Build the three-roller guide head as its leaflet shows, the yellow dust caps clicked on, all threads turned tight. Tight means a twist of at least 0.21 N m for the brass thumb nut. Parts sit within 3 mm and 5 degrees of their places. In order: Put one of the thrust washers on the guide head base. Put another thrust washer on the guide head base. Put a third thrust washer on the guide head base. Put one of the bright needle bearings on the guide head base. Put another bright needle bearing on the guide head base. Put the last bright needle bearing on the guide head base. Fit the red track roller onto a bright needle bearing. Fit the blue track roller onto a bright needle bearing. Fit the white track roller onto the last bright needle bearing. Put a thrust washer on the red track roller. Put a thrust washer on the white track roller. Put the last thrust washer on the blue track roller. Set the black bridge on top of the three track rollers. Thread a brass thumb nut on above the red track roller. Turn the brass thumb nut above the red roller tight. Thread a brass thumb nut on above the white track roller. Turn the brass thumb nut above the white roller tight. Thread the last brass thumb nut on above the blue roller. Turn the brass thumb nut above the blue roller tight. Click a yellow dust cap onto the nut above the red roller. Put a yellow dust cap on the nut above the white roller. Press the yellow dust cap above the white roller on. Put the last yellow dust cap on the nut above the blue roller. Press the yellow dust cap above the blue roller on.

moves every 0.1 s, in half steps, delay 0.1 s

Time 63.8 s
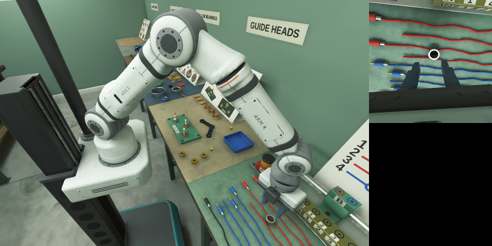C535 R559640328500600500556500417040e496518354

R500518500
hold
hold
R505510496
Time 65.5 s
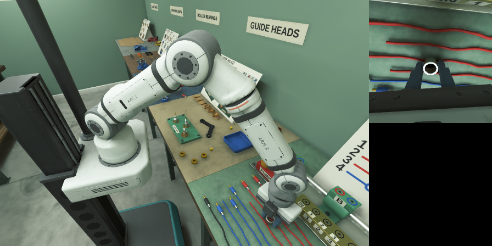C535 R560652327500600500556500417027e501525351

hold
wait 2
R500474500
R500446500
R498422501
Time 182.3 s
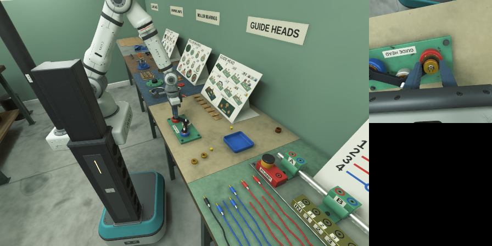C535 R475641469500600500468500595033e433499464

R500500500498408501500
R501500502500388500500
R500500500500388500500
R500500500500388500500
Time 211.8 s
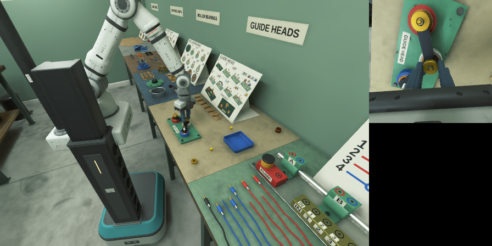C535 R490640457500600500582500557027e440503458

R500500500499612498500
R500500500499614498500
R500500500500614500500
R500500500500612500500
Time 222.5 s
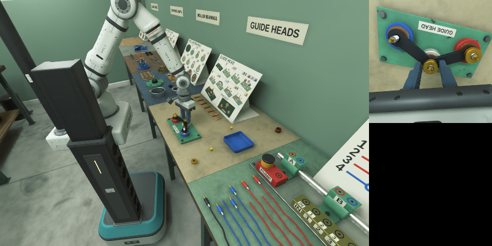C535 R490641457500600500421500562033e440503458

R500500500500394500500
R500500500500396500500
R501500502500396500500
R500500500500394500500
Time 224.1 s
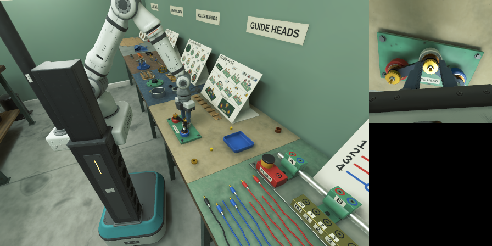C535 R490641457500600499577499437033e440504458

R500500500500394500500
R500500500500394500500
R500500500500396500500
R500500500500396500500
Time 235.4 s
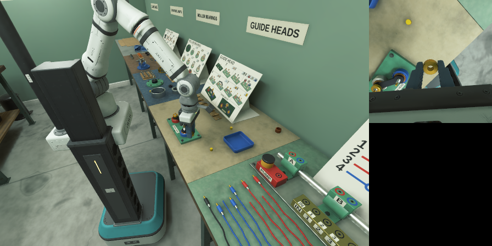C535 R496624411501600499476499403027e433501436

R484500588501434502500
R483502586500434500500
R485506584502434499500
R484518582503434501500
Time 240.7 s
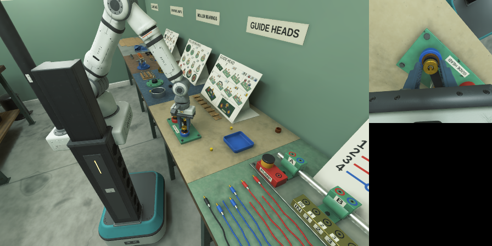C535 R489640438500600500401500513033e439503447

R498500501500386500500
R500500500501388502500
R500498500501388502500
R500498500500388500500
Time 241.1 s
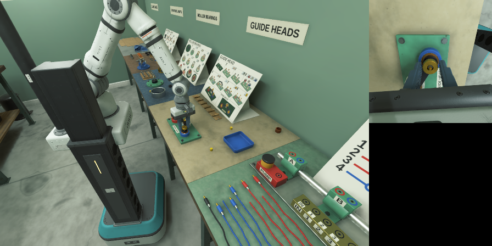C535 R488640438500600500424500435033e439503447

R500500500500388500500
R500500500500388500500
R500500500500386500500
R500500500500386500500
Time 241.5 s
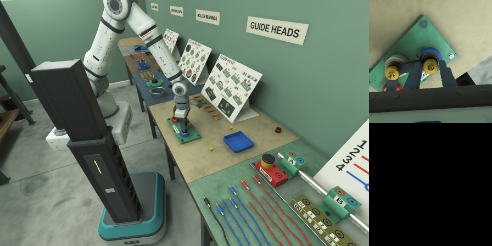C535 R488640438500600500498500400033e439503447

R500500500500388500500
R500500500498388501500
R500500500498388501500
R500500500500388500500
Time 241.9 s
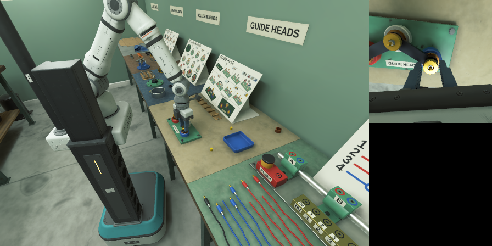C535 R488640438500600500572499431033e439503447

R500500500501386502500
R500498500501386502500
R501498502500388500500
R500500500500388500500
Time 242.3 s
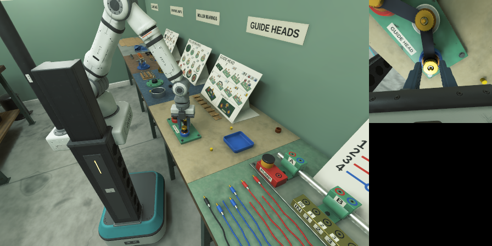C535 R488640438500600500600500507033e439503447

R500500500500388500500
R500500500500388500500
R500500500500386500500
R500500500500394500500
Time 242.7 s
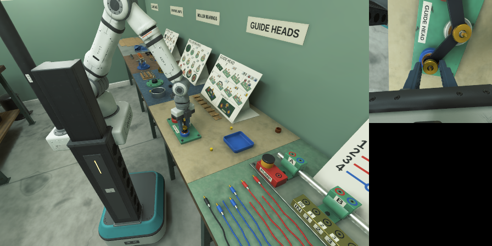C535 R488640438500600500562500579033e439503447

R500500500500434500500
R500500500500476500500
hold
R500500500500500500484
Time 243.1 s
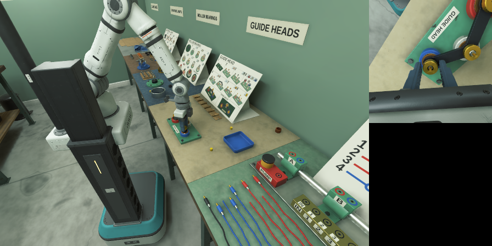C535 R488640438500600500536500593033e439503447

hold
hold
hold
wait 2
R500498500500546500500
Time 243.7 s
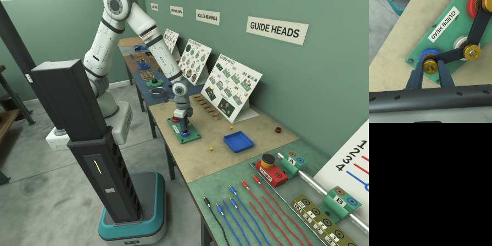C535 R488640438500600500536500593027e439503447

R500498500500594500500
R500500500500612500500
R500500500500612500500
R500500500499612498500
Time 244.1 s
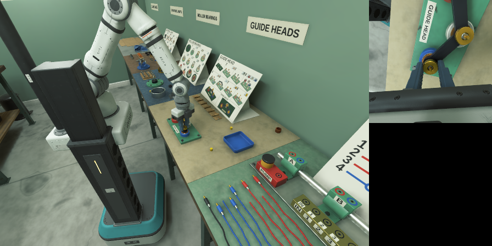C535 R488640438500600500585500553027e439503447

R500500500499612498500
R500500500500612500500
R500500500500614500500
R500500500499614498500
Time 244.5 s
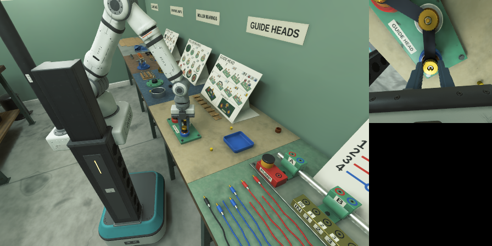C535 R488640438500600500596500473027e439503447

R500500500499612498500
R500498500500612500500
R500498500500614500500
R500498500499614498500
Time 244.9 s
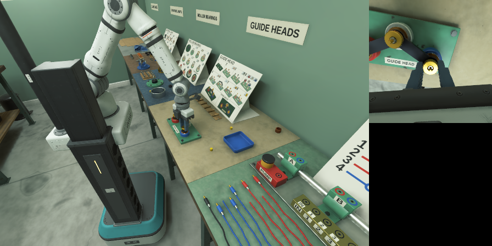C535 R488640438500600500545500411027e439503447

R500498500499612498500
R500498500499612498500
R500498500500612500500
R500498500500614500500
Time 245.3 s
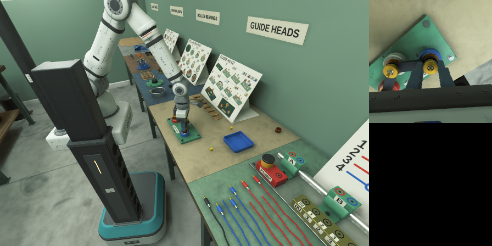C535 R488640438500600500464500407027e439503447

R498500501500614500500
R500500500500612500500
R500498500500612500500
R500498500499614498500
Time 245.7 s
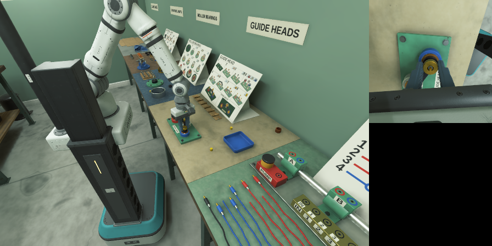C535 R488640438500600500407500464027e439503447

R500500500499614498500
R500500500500612500500
R500498500500612500500
R500500500499612498500
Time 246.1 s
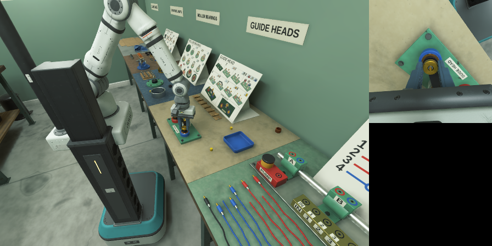C535 R488640438500600500411500545027e439503447

R500500500499614498500
R500498500500614500500
R500498500500604500510
R500498500500566500506
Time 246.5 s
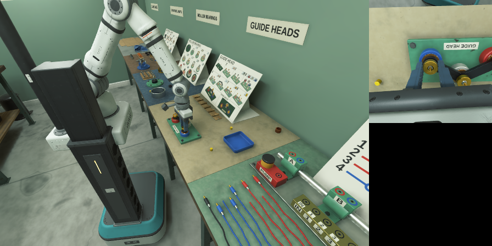C535 R488641438500600500473500596027e439503447

hold
R500500500500504500500
hold
hold
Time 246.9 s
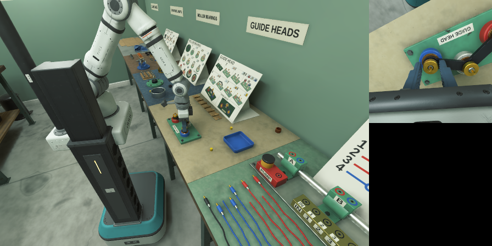C535 R489640438500600500492500600033e439503447

hold
hold
R498500501500454500500
R498500501500408500500
R501498502500390500500
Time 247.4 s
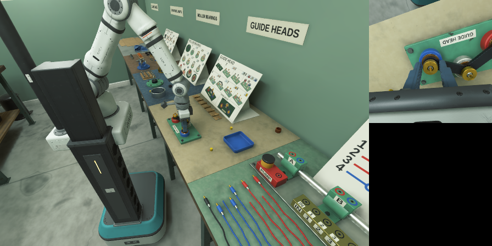C535 R488641438500600500461500592033e439503447

R503498501500388500500
R500500500500388500500
R500500500500388500500
R500500500500388500500
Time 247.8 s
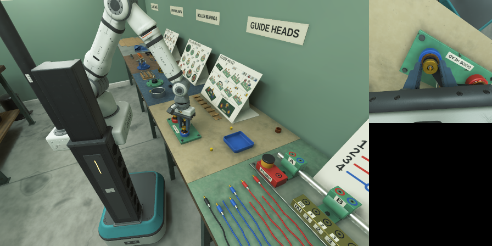C535 R488640438500600500406500533033e439503447

R500500500500388500500
R500500500500388500500
R500500500500388500500
R500500500500388500500
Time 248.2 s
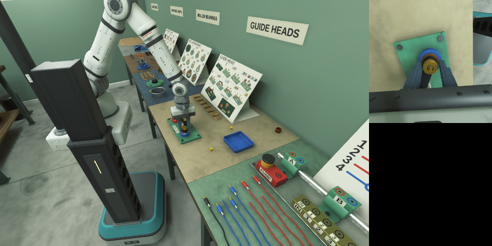C535 R488640438500600500412500453033e439503447

R500500500500388500500
R500500500498388501500
R500498500498388501500
R500498500501388502500
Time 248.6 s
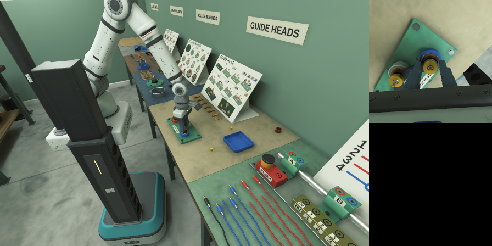C535 R488640438501600499475500403033e439503447

R500500500501388502500
R500500500500388500500
R500500500500388500500
R500500500500388500500
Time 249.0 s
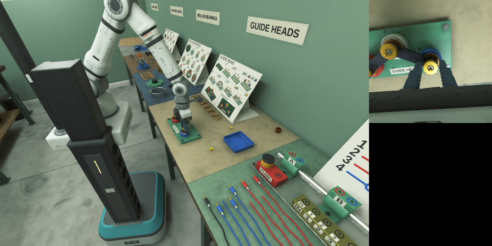C535 R488640438500600500555500416033e439503447

R500500500500388500500
R500500500500388500500
R500500500500388500500
R500500500500388500500
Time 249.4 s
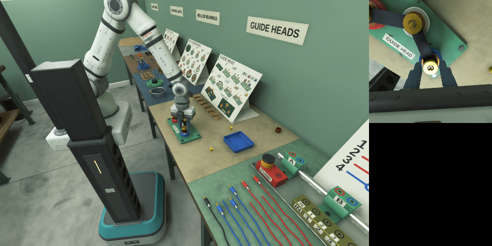C535 R488641438500600500599500484033e439503447

R500500500498388501500
R498498501498388501500
R499498503500388500500
R500500500500388500500
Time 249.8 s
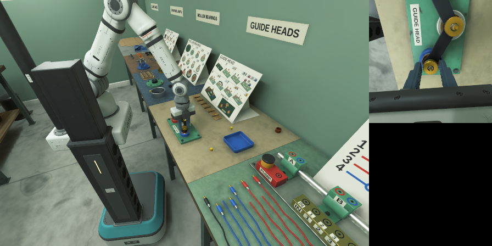C535 R488640438500600500578500562033e439503447

R502500499500396500500
R500500500501434502500
hold
hold
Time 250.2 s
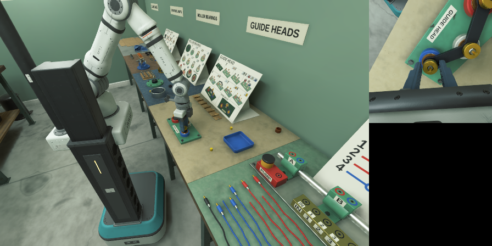C535 R488640438500600500539500592033e439503447

R500500500500500500484
hold
hold
hold
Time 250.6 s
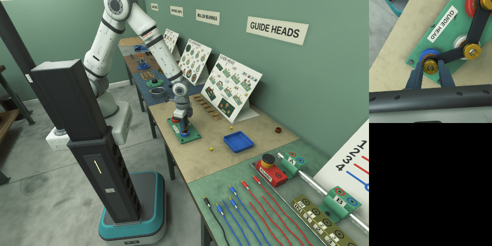C535 R488640438500600500539500592028e439503447

hold
hold
R500500500499546498500
R500500500499594498500
R500500500500612500500
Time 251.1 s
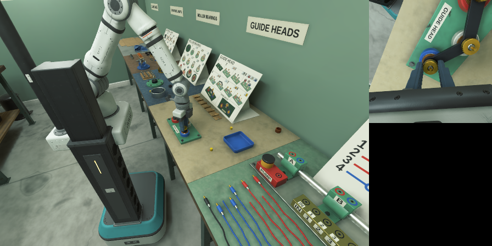C535 R488641438500600500567500574027e439503447

R500500500500612500500
R500500500500612500500
R500500500500612500500
R500500500499614498500
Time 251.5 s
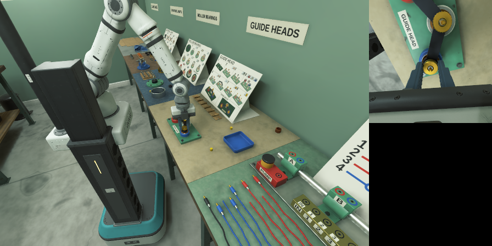C535 R488641438500600500600500501027e439503447

R500500500499614498500
R500500500499612498500
R500500500499612498500
R498500501499612498500
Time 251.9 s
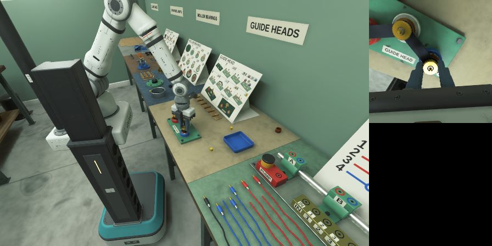C535 R489641438500600500568500426027e439503447

R498500501500614500500
R498500501500614500500
R498500501500612500500
R498500501500612500500
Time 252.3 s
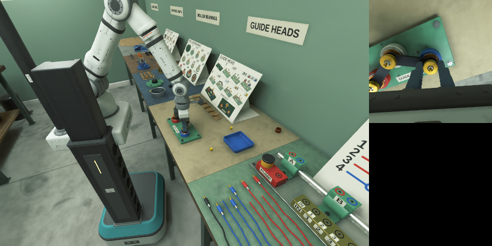C535 R489641438500600500491500400027e439503447

R498500501500614500500
R498500501500614500500
R498500501500612500500
R498500501500612500500
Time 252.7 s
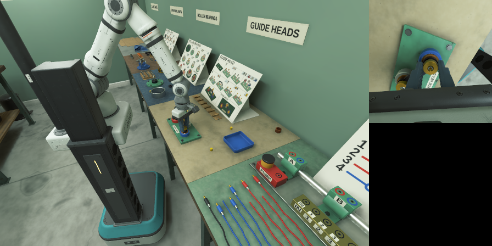C535 R489641438500600500420500440027e439503447

R499500503500612500500
R499500503500614500500
R499500503499614498500
R499500503499612498500
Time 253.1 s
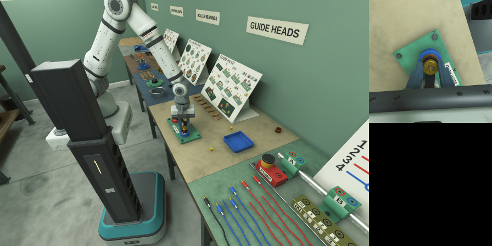C535 R488641438500600500402500519027e439503447

R501500502500612500500
R501500502500614500500
R501500502500614500500
R501500502499612498500
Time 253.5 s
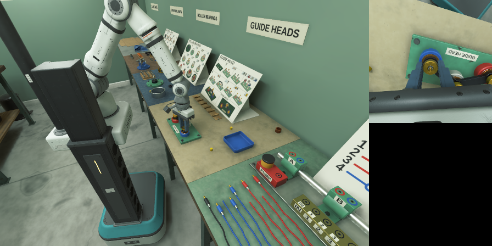C535 R488641438500600500448500586027e439503447

R501500502499604498510
R501500502500566500506
R500500500500526500500
hold
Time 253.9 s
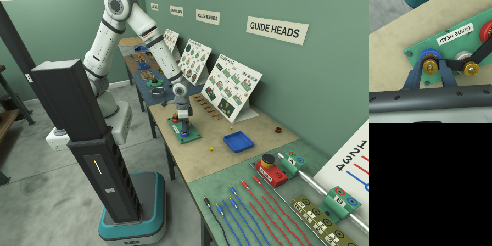C535 R488641438500600500496500600033e439504447

R500498500
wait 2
R500500500
hold
R500500500500492500500
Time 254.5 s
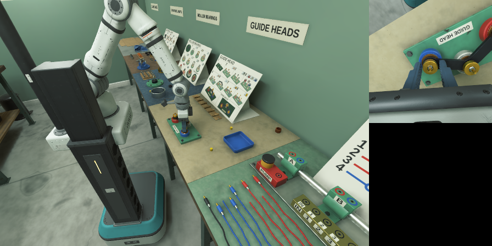C535 R488641438500600500496500600033e439503447

R500500500500454500500
R500500500500412500500
R500500500500390500500
R500500500500388500500
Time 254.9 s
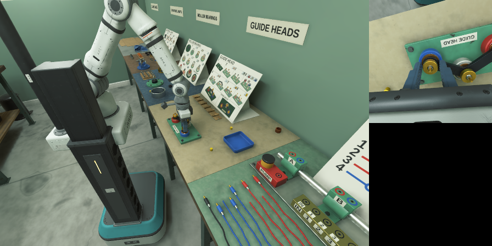C535 R488641438500600500454500589033e439503447

R500500500500388500500
R500500500500388500500
R500498500500386500500
R500498500501386502500
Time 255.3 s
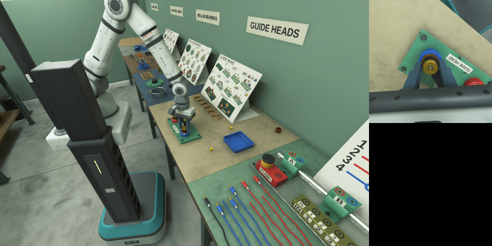C535 R488641438501600500404501526033e439503447

R500500500501388502500
R500500500500388500500
R500500500500388500500
R498500501500388500500
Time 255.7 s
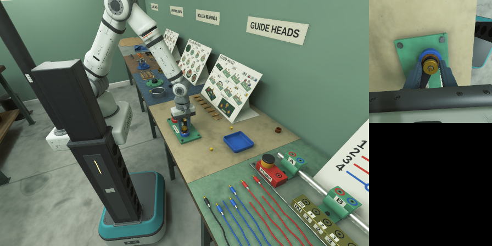C535 R488641438500600500416500446033e439503447

R500500500500386500500
R500500500500386500500
R500500500500388500500
R500500500498388501500
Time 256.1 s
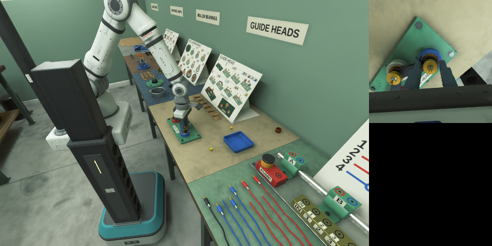C535 R488641438500600500484500401033e439503447

R500500500498388501500
R501498502500388500500
R500498500501386502500
R500500500500386500500
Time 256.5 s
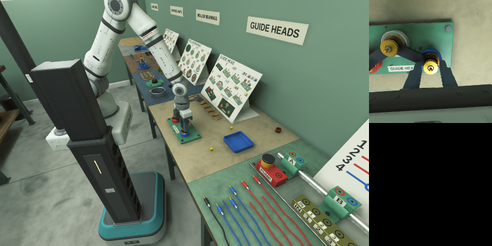C535 R488641438500600500562500421033e439503447

R500500500500388500500
R500500500500388500500
R500500500500388500500
R500500500500388500500
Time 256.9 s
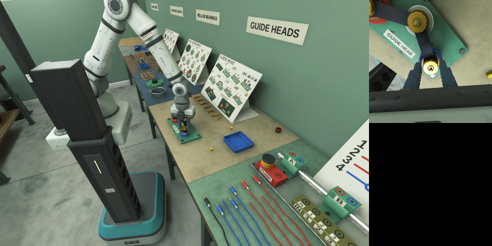C535 R488641438500600500600500493033e439503447

R500500500500386500500
R500500500500386500500
R500500500500388500500
R500500500500396500500
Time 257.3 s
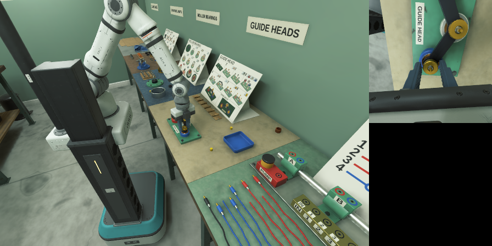C535 R488641438500600500572500570033e439503447

R500498500500434500500
R500498500500474500500
hold
R501500502500502500483
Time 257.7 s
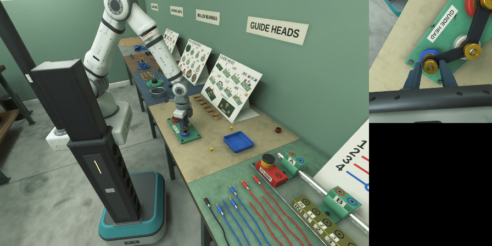C535 R488641438500600500538500592033e439503447

hold
R500500500
hold
hold
